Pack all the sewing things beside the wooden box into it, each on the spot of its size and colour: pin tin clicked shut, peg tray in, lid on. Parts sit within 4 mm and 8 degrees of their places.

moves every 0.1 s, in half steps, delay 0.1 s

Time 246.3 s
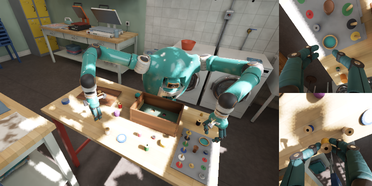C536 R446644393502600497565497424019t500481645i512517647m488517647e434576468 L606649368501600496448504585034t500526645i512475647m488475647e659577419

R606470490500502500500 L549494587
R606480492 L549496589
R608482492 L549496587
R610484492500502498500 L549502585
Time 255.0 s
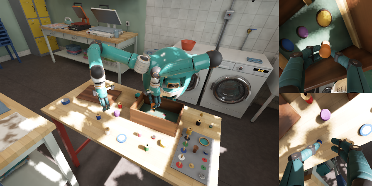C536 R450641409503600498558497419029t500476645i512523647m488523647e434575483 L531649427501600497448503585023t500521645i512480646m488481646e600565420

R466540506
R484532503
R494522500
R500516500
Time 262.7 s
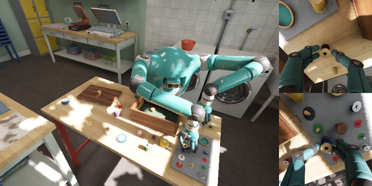C536 R567658354502600497558497419019t500481646i512517647m488517647e503592397 L603659401502600497448503585031t500525645i512476647m488476646e668573425

L500510500
hold
hold
Ri500493498m500492497 Lt500498500i500502500m500501500
R500502500t500505498i500497499m500496499 L500502500t500495500i500505500m500504500
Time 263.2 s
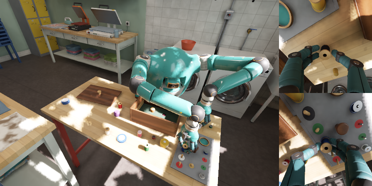C536 R567659354502600497558497419019t500481646i512517647m488517647e504593397 L603660401502600497448503585031t500525645i512476647m488476646e668574424

Rt500499500i500501500m500501500
R500498500t500498500i500502500m500502500 Lt500495500i500505500m500504500
R500488500t500497500i500503500m500503500 Lt500495500i500505500m500504500
R500476500t500496500i500504500m500504500 Lt500499500i500502500m500505500
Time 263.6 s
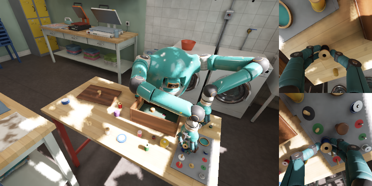C536 R567659354502600497558497419022t500479646i512519647m488519647e504593397 L603661401501600497448503585023t500520645i512481647m488480646e668574424

R500464500i500504500m500504500 Lt500498499i500502499m500501499
R496458500 L500498500t500493497i500505498m500504498
R478454505 L496482496t500489496i500508497m500506498
R455456513 L489464487t500489496m500507498
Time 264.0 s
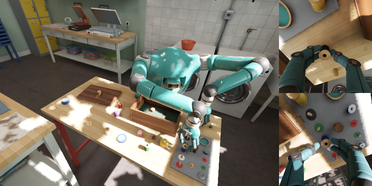C536 R567652354502600497558496419030t500476646i512523647m488523647e503589397 L603660401502600497448503585021t500519645i512482647m488481646e668574424

R427466518 L470454468m500508498
R405478523e407480525 L451450451i500508497
R395490526e404486531 L439456439
R395494528e406492537 L434464432500502500500
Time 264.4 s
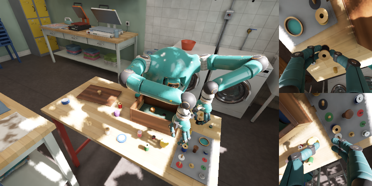C536 R552644358502600497558496419030t500476646i512523647m488523647e488585401 L597651395501600497448503585019t500518645i512483646m488481646e663571422

R397496528e412490543 L434474430
R397500526 L438484433
R395500526 L447496445
R397504528 L460512458
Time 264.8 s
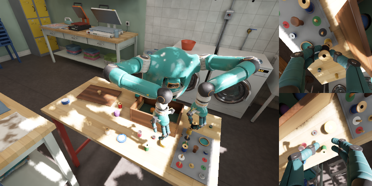C536 R529643364502600497558496419030t500476646i512523647m488523647e468583410 L583645380501600498449503586019t500518645i512483646m488481646e646571416

R397500528 L476520473
R397500528502500500500 L489524489
R397500526 L498522496
R397502526 L500516500
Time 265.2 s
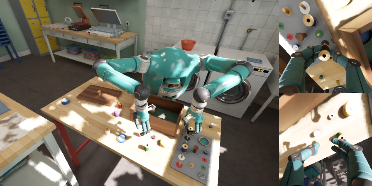C536 R506643370502600497558496419030t500476646i512523647m488523647e451583424 L577649373502600497449503586019t500518645i512483646m488481646e639576413

R395504526
R397504528
R399506528
R401510526
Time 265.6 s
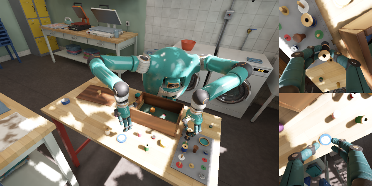C536 R484644376502600497558496419030t500476646i512523647m488523647e441581440 L577651373501600497448503586019t500518645i512483646m488481646e639577412

R415516521
R433518516
R455520511
R474520507502500500500
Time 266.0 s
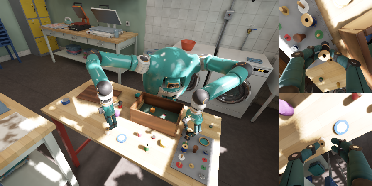C536 R465647380502600497558496419030t500476646i512523647m488523647e436580451 L577651373501600497449503586019t500518645i512483646m488481646e639577412

R488518503
R496516500
R500510500
hold
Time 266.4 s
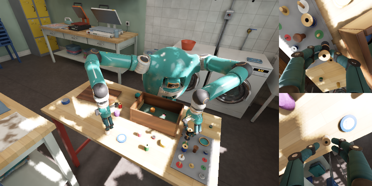C536 R461651381502600498558497419030t500476646i512523647m488523647e436580452 L577651373501600497448503586019t500518645i512483646m488481646e639577412

hold
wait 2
R500502500 L500502498
R500506498 L502508498
R500510498 L502510500
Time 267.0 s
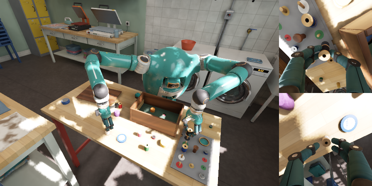C536 R461652381502600498558497419030t500476646i512523647m488523647e436580452 L577651373501600497448503586019t500518645i512483646m488481646e639577412

R498512498 L500510500
R498512498498500500500 L500510500
R500510498 L500512500
R500510498 L500512500
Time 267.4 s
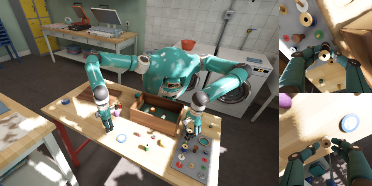C536 R461654381502600497558497419030t500476646i512523647m488523647e436581452 L577653373501600497449503586019t500518645i512483646m488481646e639578412

R500510498 L500512500
R498512500 L500510500
R500512500 L500510500
R500512500 L500510500e496496500
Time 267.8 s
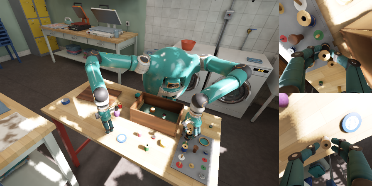C536 R461657381502600497558496419030t500476646i512523647m488523647e436581451 L577656373501600497449503586019t500518645i512483646m488481646e639579412

R500510500 L500510500e498500500
R500510500 L500510500e496502498
R500510500 L500510500e496502498
R500512502 L500510500e500508498
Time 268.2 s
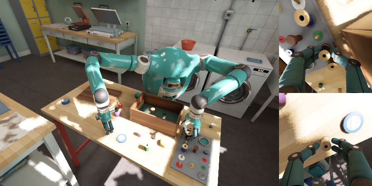C536 R461659381502600497558497419030t500476646i512523647m488523647e436581451 L577658373501600497449503586019t500518645i512483646m488481646e638579411

hold
hold
Li500507498m500509497
hold
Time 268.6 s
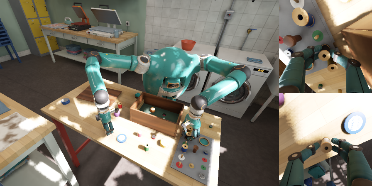C536 R461660381502600497558496419030t500476646i512523647m488523647e436582451 L577659373501600497449503586019t500518645i512483646m488481646e638580411

Rt500506500i500494500m500494500 L500500500t500495498i500504499m500504498
R500502498 Lt500499500i500501500m500500501
Rt500506500i500494500m500494500 L500502500t500501500i500499500m500498500
Rt500506500i500494500m500494500 Lt500503500i500497500m500497500
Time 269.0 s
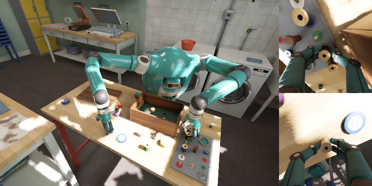C536 R461660380502600497558496419021t500480646i512519647m488519647e436582450 L577659373501600497449503586021t500519645i512482647m488480647e638580411

Rt500502499i500498499m500498499 L500494500
Rt500505498i500495498m500495498 L500482500
R504488500t500510496i500493497m500492497 L500470500t500501500m500501500
R510468497t500512495i500491497m500491497 L500460500t500501500i500499500m500501500
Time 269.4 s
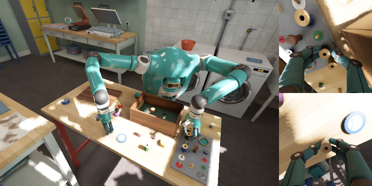C536 R461660380502600497558497419019t500481646i512517647m488517647e436582450 L577656373501600497448503586025t500521645i512480647m488478646e638580411

R531452488500502502500i500492497 L509456510i500499500m500500501
R561446479500504502500i500491497m500491497e514494469 L522456527t500501500m500499500
R584452469500506500500 L539462548
R596464465500508500500 L558476569
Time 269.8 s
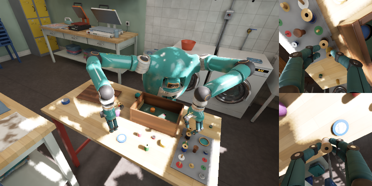C536 R470650377502600497556497417017t500483645i512517647m488517647e437581447 L580647377501600497449503586027t500522645i512479647m488478647e642574414

R602478462500508500500 L567490580e578468538
R604486462500508500500 L569500584
R602492462500508500500 L569504582
R604496462500508500500 L571510584502500498500
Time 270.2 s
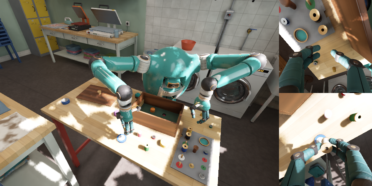C536 R493645369501600497551497414017t500483645i512517647m488517647e445582432 L595645395501600496449504586027t500523645i512479647m488478646e659568421

R604494462498508500500 L569512584500500498500
R604496462498508498500e570504430 L567516584
R602498462500506500500e575500438 L560520575
R604498462500506500500e583500439 L552522563e546504543
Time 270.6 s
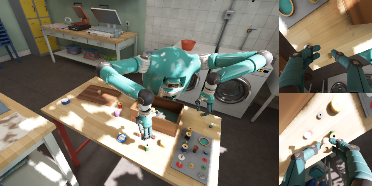C536 R515644361502600497546497411017t500483645i512517647m488517647e459584417 L609648413502600496449505586027t500523645i512479647m488478646e675567432

R604498462500508500500 L537524546
R604496462498508498500 L522524527
R604500462498508498500 L511524513
R602504460498508500500 L504518504
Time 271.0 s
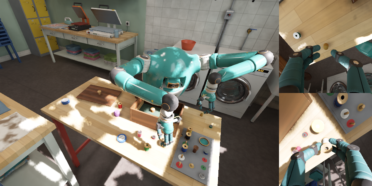C536 R539644353502600497541497409017t500483645i512517647m488517647e478585404 L617654422502600496449504586027t500523645i512479647m488478646e683569439

R594508465498506500500e599506472 L502512502
R583512471500506500500e591508481
R561514479e571510488
R537520486498502500500
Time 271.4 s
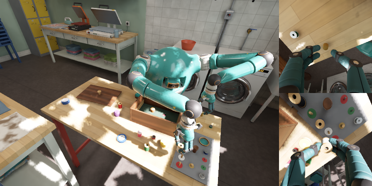C536 R558646346501600498536498407017t500483645i512517647m488517647e500587398 L617656422502600496448504586027t500523645i512479647m488478646e684570439

R518520491
R506518496
R502512500
hold
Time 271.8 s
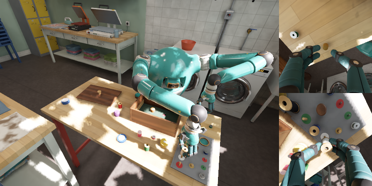C536 R562650344501600497536497407017t500483645i512517647m488517647e506589397 L617656422502600496449504586027t500523645i512479647m488478646e684570439

R500502500
R500500500500502500500
R500500500
hold
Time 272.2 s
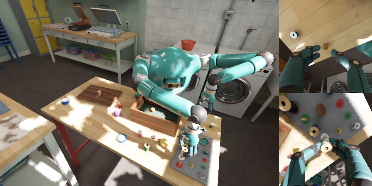C536 R562650344501600497535497406017t500483645i512517647m488517647e506590397 L617656422502600496449504586027t500523645i512479647m488478646e684570439

hold
R500502502 L500502500t500499500i500501500m500501500
R500506504 L498504500t500496499i500504499m500503499
R500508506 L498506500t500499500i500501500m500501500
R500510504 L500508500t500496499i500503499m500503499
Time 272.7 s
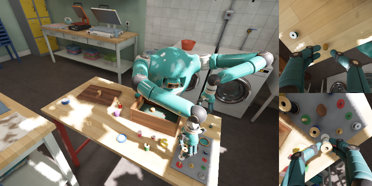C536 R562651345501600497535497406017t500483645i512517647m488517647e506590397 L617656422502600496449504586024t500521645i512481646m488479646e683571439

R498510502 L500508500t500499501i500501501m500502501
R500512500 L498508500t500498500i500502500m500501500
R500512500 L498508500t500494498i500505499m500504499
R500512500 L500510500t500500501i500501500m500501500
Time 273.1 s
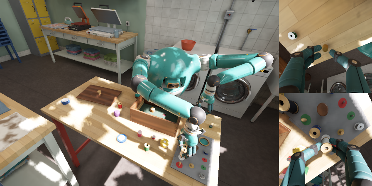C536 R562653345501600497535497406017t500483645i512517647m488517647e506591397 L616658422502600496449504586020t500519645i512482646m488481646e683572438

R500510500 L500510500t500502501i500499501
R500510500 L500508500t500503501i500498501
R500510500 L500508500
R500512500 L500508500
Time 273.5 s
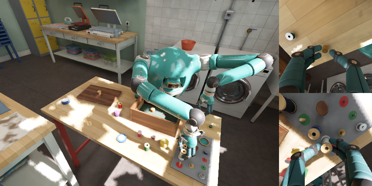C536 R562656345501600497535497406017t500483645i512517647m488517647e506592397 L616660422502600496449504586020t500519645i512483647m488482646e683573437

R500512500 L500508500
R500512500 L500508500
R500510500 L500508500
R500506500 L500508500
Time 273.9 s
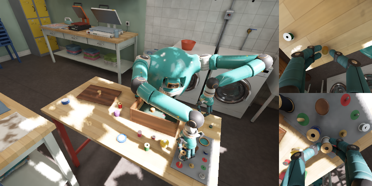C536 R562658345501600497535497406017t500483645i512517647m488517647e506594396 L616662422502600496448504586020t500519645i512482647m488482646e683574436

L500508500
L500506500
hold
hold
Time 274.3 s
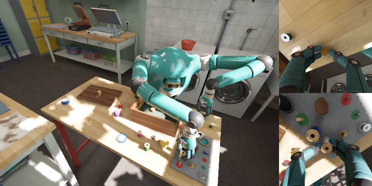C536 R562659345501600497535497406017t500483645i512517647m488517647e506594396 L616663422502600496449504586020t500519645i512482647m488482646e682575436

hold
Rt500505498i500495498m500495498 Lt500495500i500506500m500504500
R500502500t500500499i500499500m500499500 L500502500
Rt500499500i500502500m500502500 Lt500495500i500506500m500505500
R500498500t500498500i500503500m500503500 Lt500495500i500506499m500505500
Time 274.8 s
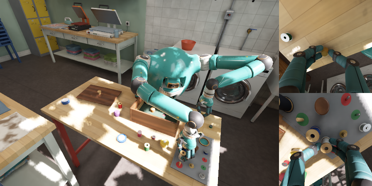C536 R562659345501600497535497406019t500481645i512517647m488518647e506594396 L616663422502600496449504586013t500515645i512487647m488485646e682575436

R500488500t500497500i500504500m500504500 Lt500499499i500502499m500501499
R500476500t500492500i500508500m500508500 L500496500t500495497i500504498m500503498
R500464500t500485500i500515500m500515500 L504480494t500491496i500507497m500506497e503484510
R500458500500502500500t500484500i500516500m500516500 L509464483t500489496m500507497e509476520
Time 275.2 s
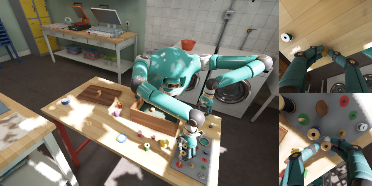C536 R562655345501600497535497406031t500475645i512524647m488524647e505593396 L617663422502600496449504586010t500514645i512489646m488486646e682575436

R498458500500518500500 L522454459500498500500e516478527
R496462500502536500500t500494500 L536452434i500507497m500508497e518486529
R494472496502550500500 L546460419500498500500t500492496e515494523
R494480496502560500500 L547470413500496500500e509498512
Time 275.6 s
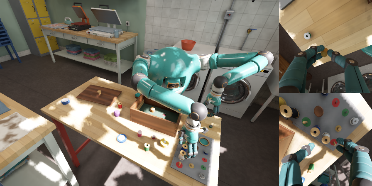C536 R561647345501600497517497402058t500462645i512537647m488537647e506588397 L622653411502600497448504585008t500513645i512489646m488486646e685570441

R492486498502564500500 L549476409e502500502
R494490498500562500500 L549484407
R494498496500556500500 L551490409498498498500
R494500496500546500500e502492500 L551490409498496500500
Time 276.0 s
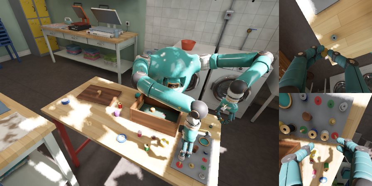C536 R560644344500600498471498404059t500461645i512537647m488538647e506586397 L633648391502600497446503584008t500513644i512490646m488486646e686571442

R496510498500534500500 L551492407
R498514500500522500500 L549494407500498498500
R498518500502512500500 L551498407500496498500e470512464
R500516500 L549500411e468514464
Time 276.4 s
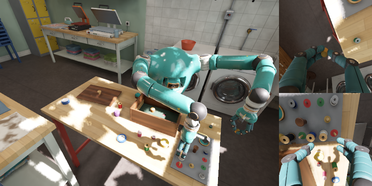C536 R559646344500600499450499414059t500461645i512537647m488538647e506586397 L645646371502600498444503583008t500513644i512490646m488486646e683574436

L544504423e470520466
L533510440498498498500e472520469
R500498500 L522514459
L513520475498498500500
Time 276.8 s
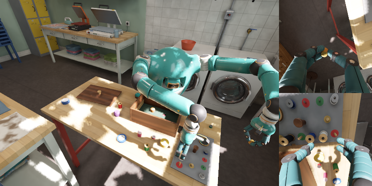C536 R559648344500600499449499414059t500461645i512537647m488538647e506587397 L653648356502600497443504582008t500513644i512490646m488486646e676578428

L505516488
L502514498
L500508500
hold
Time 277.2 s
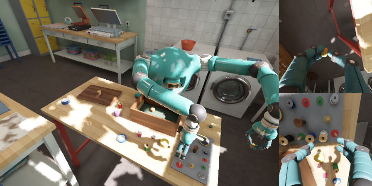C536 R559648344500600499449499414059t500461645i512537647m488538647e506587397 L654651354502600497442504581008t500513644i512490646m488486646e674581426

L500500500
hold
B500500499
B500500492
B499500479
B498500465
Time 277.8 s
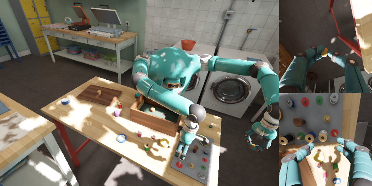C536 R558648344500600499448499414059t500461645i512537647m488538647e505587398 L653651353502600497443504582008t500513644i512490646m488486646e673581425

B497500452
B497501441
B497501433
B496501429
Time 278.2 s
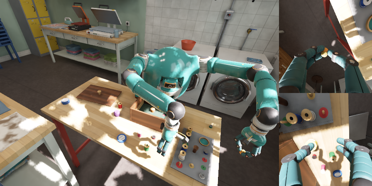C536 R536648348500600499437499422059t500461645i512537647m488538647e491587408 L631651344502600496455504589008t500513644i512490646m488486646e662581412

B496501429
B496501430
B497501436
B497501445
